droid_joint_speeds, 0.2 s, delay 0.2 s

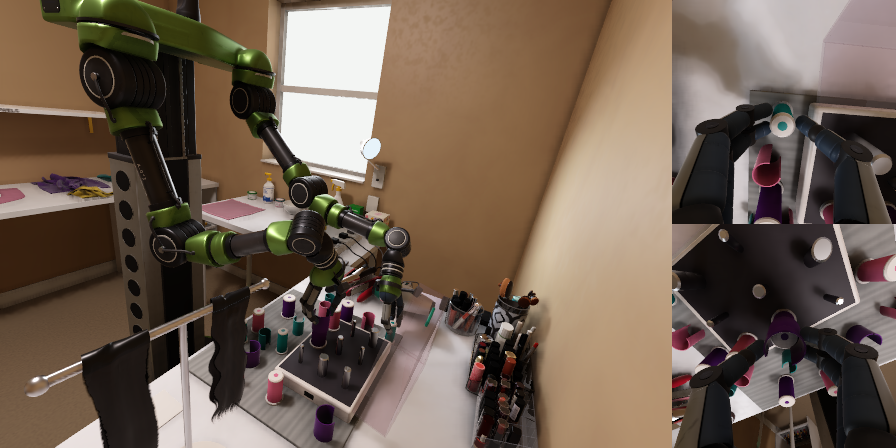R joints -8 14 99 -150 87 -47, 571 -103 135, 0 -2 -100, -50 -86 2, 35, tips 0 -27 145, 12 26 146, -12 25 147. L joints -9 41 43 41 -73 81, 727 49 65, 21 -2 -98, -9 -100 0, 25, tips 0 22 145, 12 -21 146, -12 -20 146. Torso joints 616. Base. Camera 811 -703 593, -34 88 -32, 91 40 12

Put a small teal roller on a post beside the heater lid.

[0.00, -0.02, -0.12, 0.01, -0.13, -0.07, 0.84, 0.000, 0.000, 0.000, 0.000, 0.000, 0.000, 0.000, 0.000, 0.000, 0.00, 0.00, 0.04, -0.01, -0.03, 0.03, 0.86, 0.000, 0.006, 0.001, 0.000, 0.011, 0.000, 0.000, -0.012, 0.001, 0.000, 0.000, 0.000, 0.00]
